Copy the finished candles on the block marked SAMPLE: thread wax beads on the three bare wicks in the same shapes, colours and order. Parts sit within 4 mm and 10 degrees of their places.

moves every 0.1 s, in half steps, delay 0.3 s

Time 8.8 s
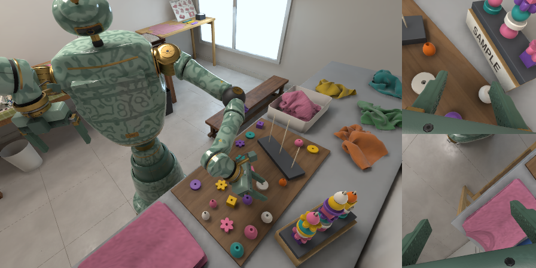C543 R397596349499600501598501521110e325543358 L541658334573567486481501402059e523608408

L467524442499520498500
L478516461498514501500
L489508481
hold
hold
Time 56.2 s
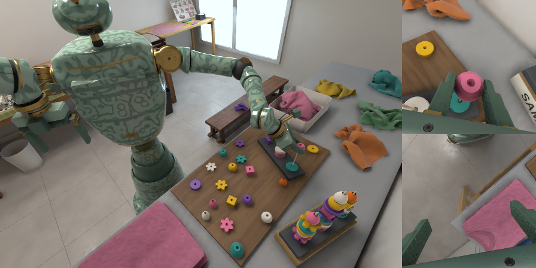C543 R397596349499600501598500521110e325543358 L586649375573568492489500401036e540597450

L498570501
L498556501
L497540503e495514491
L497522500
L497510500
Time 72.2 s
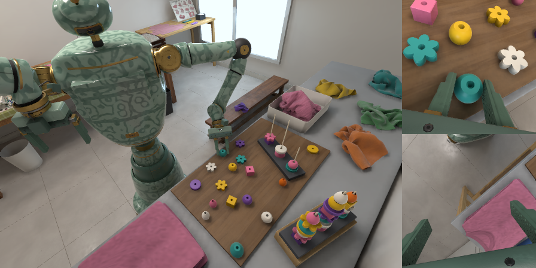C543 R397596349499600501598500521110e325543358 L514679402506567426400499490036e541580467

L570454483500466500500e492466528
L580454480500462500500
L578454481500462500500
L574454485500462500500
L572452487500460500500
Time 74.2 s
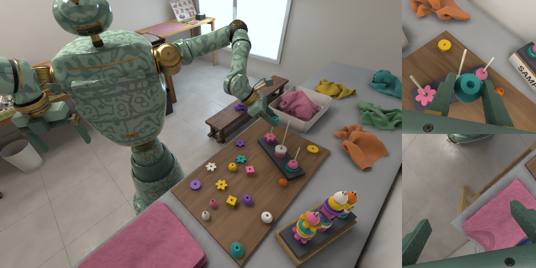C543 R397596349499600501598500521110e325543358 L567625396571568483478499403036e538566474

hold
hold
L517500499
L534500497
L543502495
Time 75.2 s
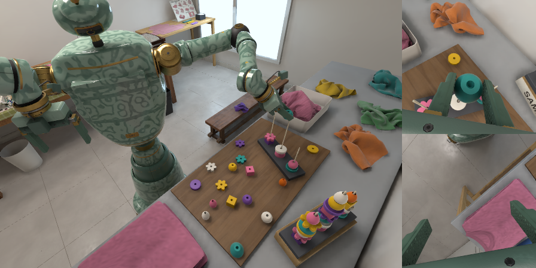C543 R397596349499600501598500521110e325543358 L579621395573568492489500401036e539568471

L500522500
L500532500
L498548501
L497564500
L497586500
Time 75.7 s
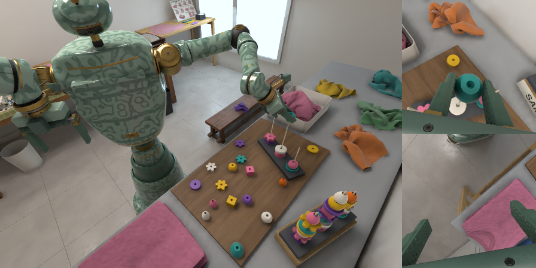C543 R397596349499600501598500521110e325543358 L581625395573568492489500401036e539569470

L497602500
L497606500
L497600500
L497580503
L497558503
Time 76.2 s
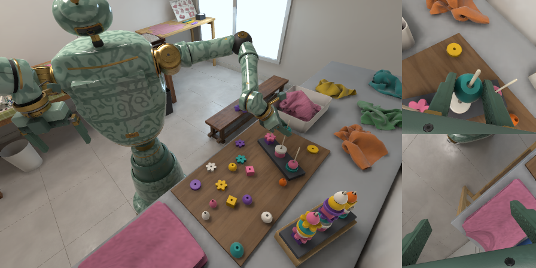C543 R397596349499600501598500521110e325543358 L580647395573568492489500401036e541577463

L496534501
L497518500
hold
hold
hold
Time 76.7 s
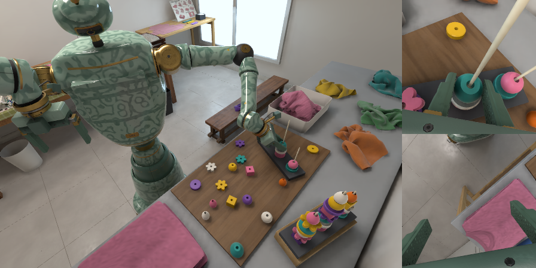C543 R397596349499600501598500521110e325543358 L580664395573567492489500401036e542584459

L500500500500500500500
hold
hold
hold
L500500500500500500500
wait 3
L500500500500500500513
hold
hold
L486486502500500503500
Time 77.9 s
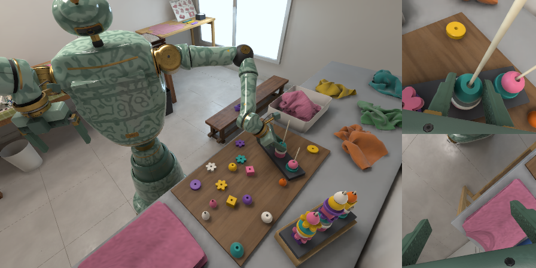C543 R397596349499600501598500521110e325543358 L580664395574567492489500401036e542584459

L464468504
L443470501500504503500
L430486494498510501518
L417504488500518500500
L408514480500522500500
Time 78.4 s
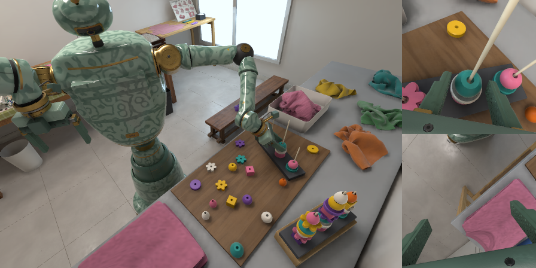C543 R397596349499600501598500521110e325543358 L575660396573568491489500401049e542582460

L405520477500522500500
L403524477500522500500
L401522478500524500500
L400520480500524500500
L398516481500524500500
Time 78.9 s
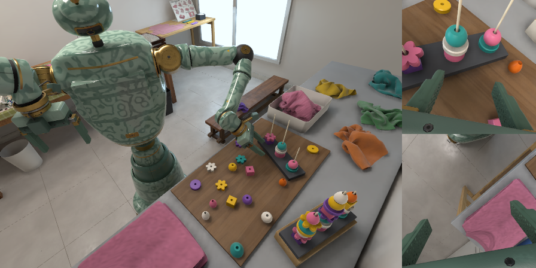C543 R397596349499600501598500521110e325543358 L552662391570568479471499404067e541588457

L398514484500524500500
L398510487499524498500
L396506491499526498500e483554470
L400502495500526500500
L408496499500524500500
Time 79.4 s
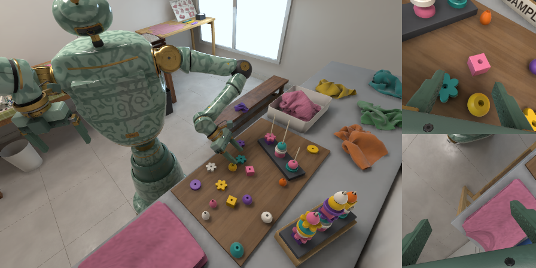C543 R397596349499600501598500521110e325543358 L524667386564568464451499413067e539602450

L422496503500518500500
L444496502500512500500
L467498501500508500500
hold
hold
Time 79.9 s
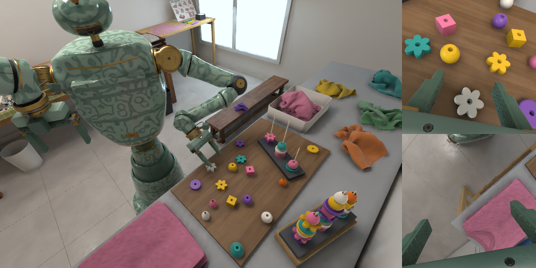C543 R397596349499600501598500521110e325543358 L500667386555568451434499425067e533615445

hold
hold
L503510497
L507524496
L509540495
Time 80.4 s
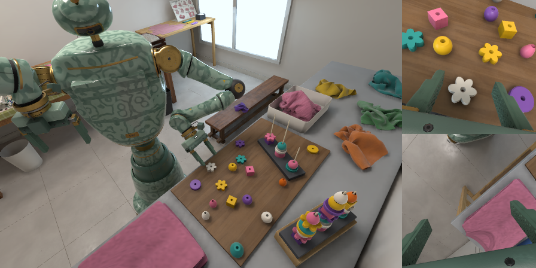C543 R397596349499600501598500521110e325543358 L498667386554568450432499426067e533615444

L509548495
L505542496
L502532499
L498518501
L498510501
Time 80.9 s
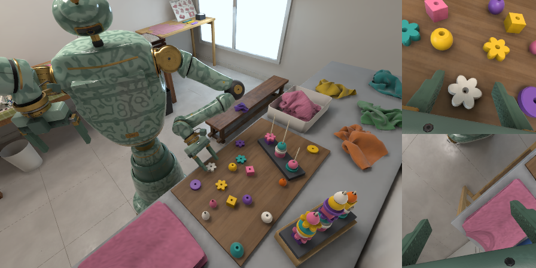C543 R397596349499600501598500521110e325543358 L500676385554567450433499426067e532617444

hold
hold
hold
L500498500500500500472
hold
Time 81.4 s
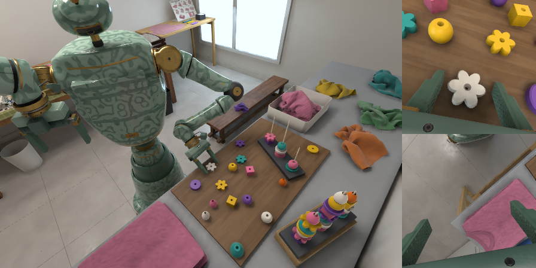C543 R397596349499600501598500521110e325543358 L500679385554568450433499426067e531618444

hold
hold
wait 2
L508476501500496500500
L522454498500490500500
L549444493500478500500
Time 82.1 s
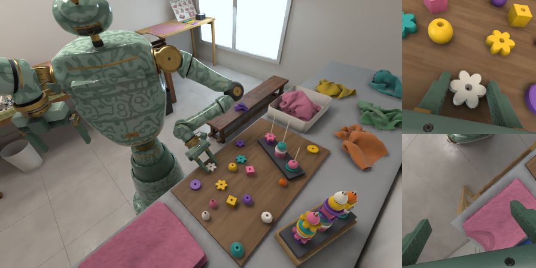C543 R397596349499600501598500521110e325543358 L500679384554568450433499426050e531618444

L575446487500468500500e522458498
L589448485500462500500
L594452484500462500500
L595456486500462500500
L595456486500462500500
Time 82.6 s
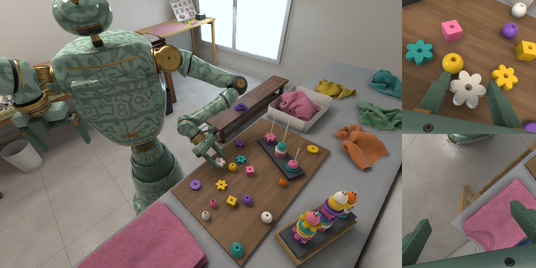C543 R397596349499600501598500521110e325543358 L515666382563568463450499413050e536609444

L593456487500462500500
L595456486500462500500
L595456486500462500500
L593456487502464499500
L595454489502464499500
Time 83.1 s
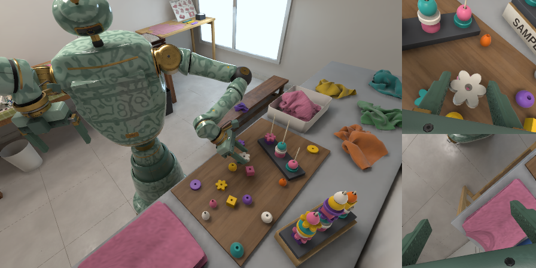C543 R397596349499600501598500521110e325543358 L540655378572568488484499401050e539600444

L595454489500464500500
L592458488499464498500
L583462490499466498500
L565470493499476498500
L543480495502484499500
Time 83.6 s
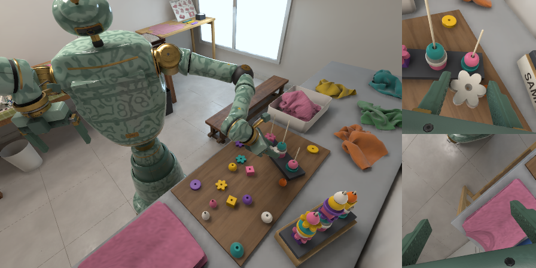C543 R397596349499600501598500521110e325543358 L566644374572569513518500402050e539598438

L522488498
L506496500
hold
L498500501499500498500
hold
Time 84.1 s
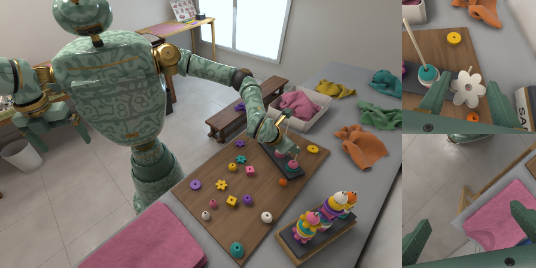C543 R397596349499600501598500521110e325543358 L576639373569568524531501405050e538598432

L500498500500500500500
L500498500
L501500502
L515500506
L533500511
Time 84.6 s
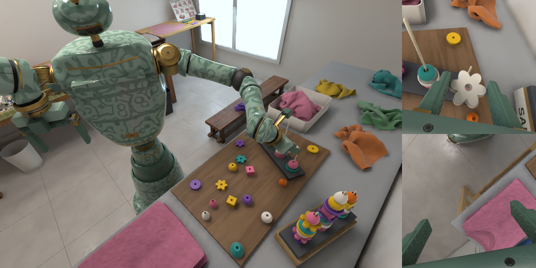C543 R397596349499600501598500521110e325543358 L576639373569568523531500405050e538598432

L543500514
L543500514
L530502511
L515506506
L505510503
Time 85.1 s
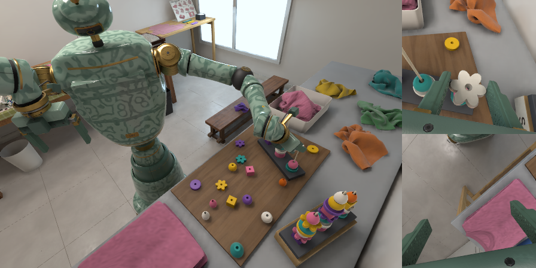C543 R397596349499600501598500521110e325543358 L585639375569568524532501405050e538597434

L500514500
L500522500
L498532501
L498540501
L498548501
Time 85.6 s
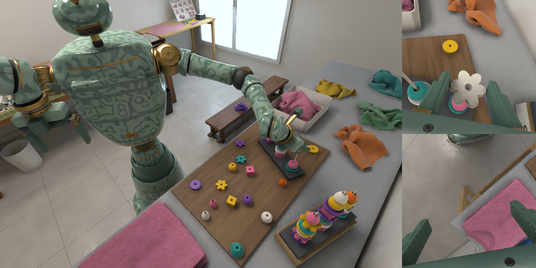C543 R397596349499600501598500521110e325543358 L587643376570568523531501405050e538598434

L498560501
L497568500
L497560500
L497542500
L498524501
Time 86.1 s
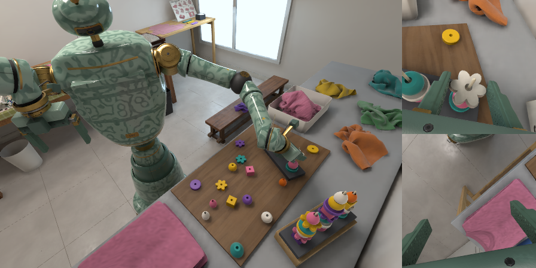C543 R397596349499600501598500521110e325543358 L586658376569568524532501405050e536604432

L498512501
hold
hold
L500500500500500500500
hold
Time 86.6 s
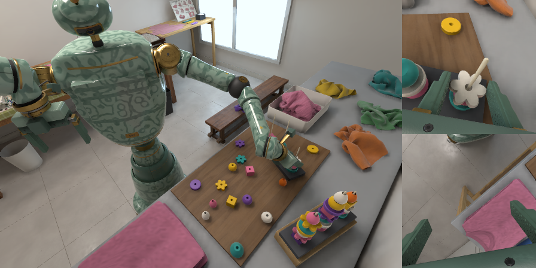C543 R397596349499600501598500521110e325543358 L586664376570567523531500405050e535606431

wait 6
L500500500500500500513
hold
hold
L487486497498500501500
L467470491
L454474473500504500500
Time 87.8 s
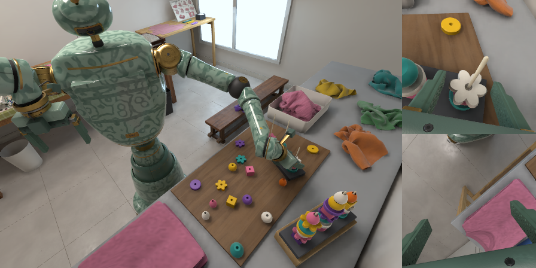C543 R397596349499600501598500521110e325543358 L586664376570567523531500405063e535606431

L448490450500510500490
L442506428501516502500
L439512415500520500500
L437514412500520500500
L433516410500520500500
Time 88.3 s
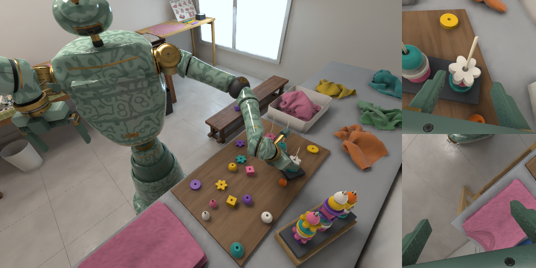C543 R397596349499600501598500521110e325543358 L576660368571568519526500404053e533608426

L433514410499522498500
L433512410499522498500
L435510413500520500500
L437508415498520501500
L449506430497516500500
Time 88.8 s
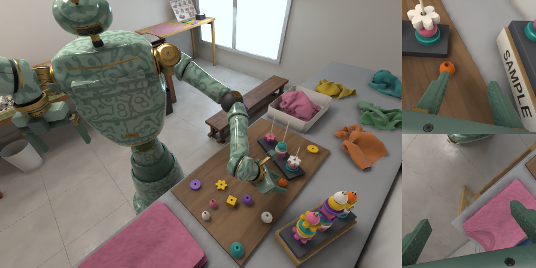C543 R397596349499600501598500521110e325543358 L559664344573568506508500400053e522613410

L462506448497512500500
L480504473500508500500
L492502491
L499500498
hold
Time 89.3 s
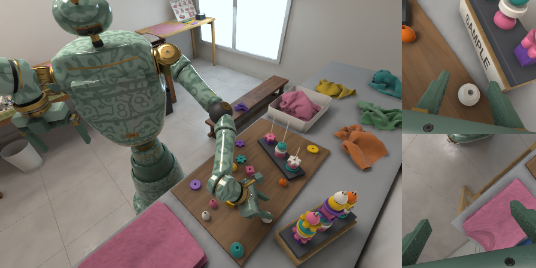C543 R397596349499600501598500521110e325543358 L545667326573568495494500400053e511614399

hold
L504506502
L507518502
L510532499
L513544500
L508544501
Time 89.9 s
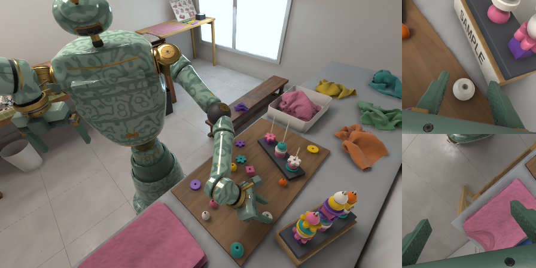C543 R397596349499600501598500521110e325543358 L545668325573568495493500400053e511614398

L504536502
L500522500
L498512501
L497506500
hold
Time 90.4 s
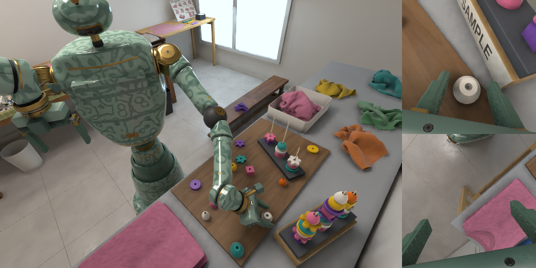C543 R397596349499600501598500521110e325543358 L548678325573568495493500400053e506616396

hold
L501498502500500500472
hold
hold
hold
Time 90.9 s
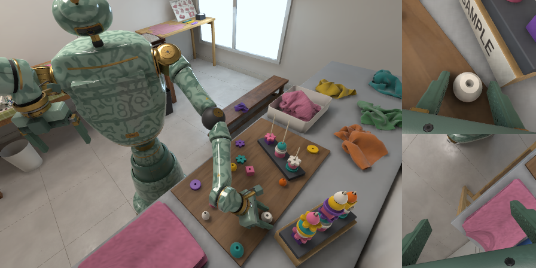C543 R397596349499600501598500521110e325543358 L547680325573568495493500400053e505617396

hold
hold
L501478507
L504456520500498500500
L511444551498492501500e564488551
L518444581500490500500
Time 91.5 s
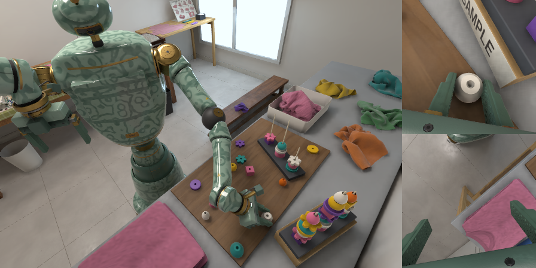C543 R397596349499600501598500521110e325543358 L548678325573568495493500400035e507616397

L524446597500488500500
L525448602502486499500
L522450601503486500500
L521450600503488500500
L521450600502486499500
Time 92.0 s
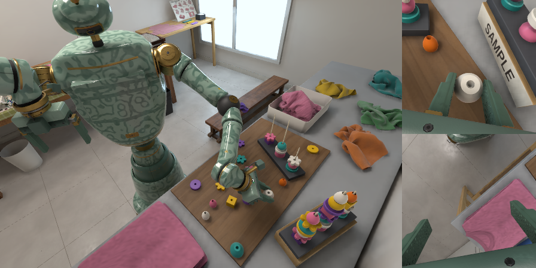C543 R397596349499600501598500521110e325543358 L552664345573568500501499400035e525614416

L521448600500486500500
L521446600501486502500
L518446600503486500500
L515446599503486500500
L515448599501486502500
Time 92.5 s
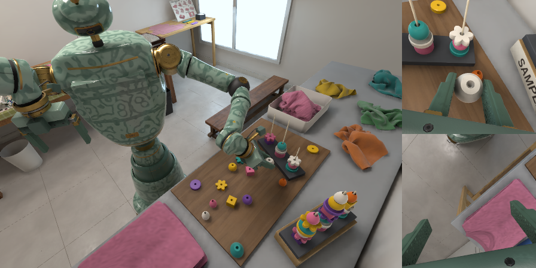C543 R397596349499600501598500521110e325543358 L557650371573568508511499401035e537604437

L515446599500484500500
L514446601502484499500
L511448598503486500500
L509450589501488502500
L507460570501490502500
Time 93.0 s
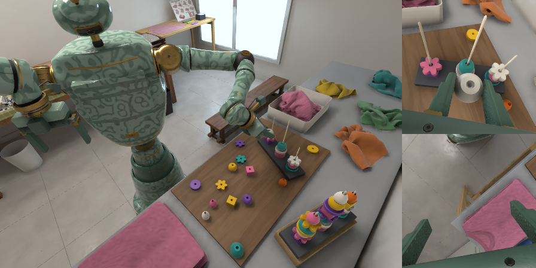C543 R397596349499600501598500521110e325543358 L562636397572568517523499403035e542584456

L504474549501492502500e488456536
L503486526
hold
hold
hold
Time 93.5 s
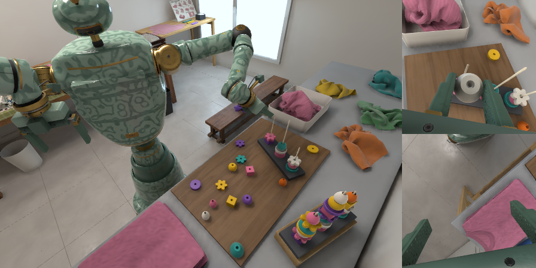C543 R397596349499600501598500521110e325544358 L563628413570568522530500405035e540567468

L516500507
L534500513
L543500514
L540502513
L530502511
L516506507
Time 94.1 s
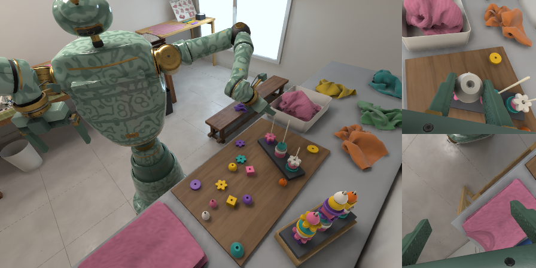C543 R397596349499600501598500521110e325544358 L568628415570568523531501405035e539565470

L505510503
L501514502
L500522500
L497530500
L497542500
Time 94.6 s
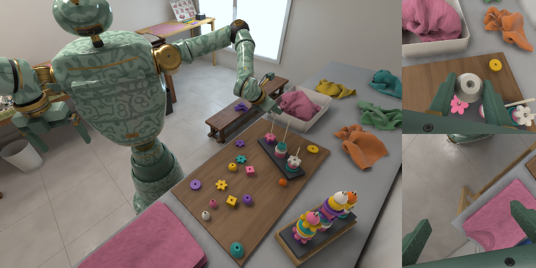C543 R397596349499600501598500521110e325544358 L574630417570568522530500405035e538564471

L498554501
L498570501
L498580501
L496584501
L496582501
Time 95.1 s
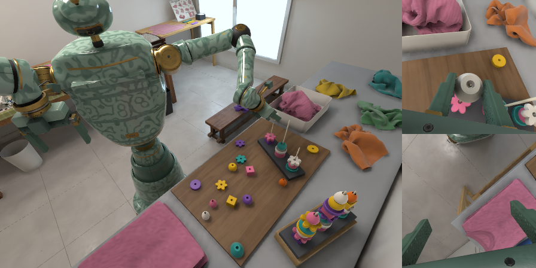C543 R397596349499600501598500521110e325544358 L574641416570568523530500405035e540570467

L496566501
L496546501
L496526501
L496514501
hold
